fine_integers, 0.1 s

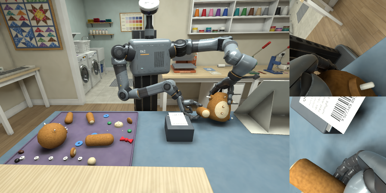R 474 164 61, 48 87 -13, 29 -29 -91, 43, tips 17 17 123, 26 77 125, 6 76 124, -14 43 57. L 489 290 113, 29 -32 -90, 95 -2 31, 96, tips 15 9 123, 29 -101 124, 6 -105 125, -17 -98 122. Base. Camera 1069 -288 469, -88 21 -42, 24 97 -2
47384,16388,6117,-17433,902,-6757,4338,1651,1666,12349,2624,7662,12482,560,7647,12448,-1359,4321,5652,48923,29026,11296,19707,18415,-98,9574,1465,939,12265,2857,-10115,12439,560,-10456,12461,-1718,-9818,12162,0,0,0

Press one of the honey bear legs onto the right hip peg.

47803,17186,5805,-17517,938,-6726,2841,2371,6592,10252,2433,5056,11781,560,5296,11638,-1351,4328,5654,48961,28949,9683,19848,18350,-274,8057,1881,-4857,11983,2657,-6910,12640,560,-8525,12433,-1725,-9295,12246,4,0,7
